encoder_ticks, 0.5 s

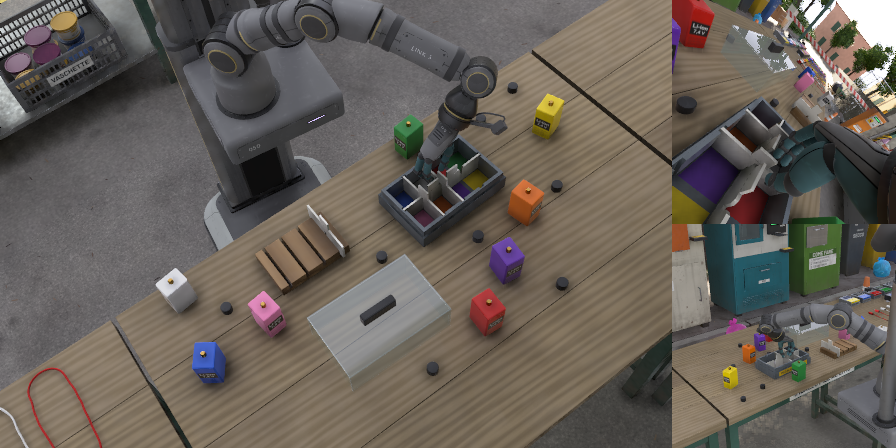R joints -43 50 -4 59 -28 93 126, 488 236 67, 0 -1 -100, 12 -99 1, 20, tips 13 23 105, 20 55 106, 5 56 106. Torso joints 521. Base. Camera 1204 -217 1285, -50 16 -85, 46 88 -10
1562,2621,1998,2717,1731,3101,3485,20,13,23,105,20,55,106,5,56,106,521,0,0,2048

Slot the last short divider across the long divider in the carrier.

1596,2484,1973,2745,1715,3165,3380,20,13,22,105,20,55,106,5,56,106,521,0,0,2048
